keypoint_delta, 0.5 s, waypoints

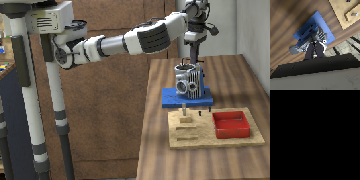R 197 487 1728, -9 99 5, -51 0 -86, 11. Base. Camera 657, -3 32 95, 100 8 0

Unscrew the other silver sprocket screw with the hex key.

R457505526499500499499500499 B500500500
